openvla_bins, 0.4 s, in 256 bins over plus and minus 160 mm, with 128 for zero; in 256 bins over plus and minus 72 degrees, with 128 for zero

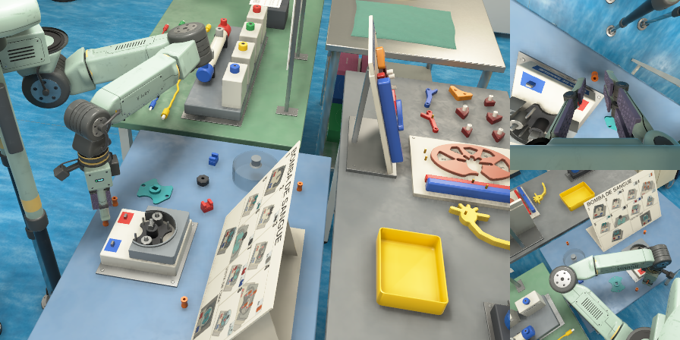R -346 85 1272, -5 75 66, -36 -63 69, 31. Base. Camera 975, 6 -75 -66

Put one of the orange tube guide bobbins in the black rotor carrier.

127 139 137 128 129 129 44 128 128 128
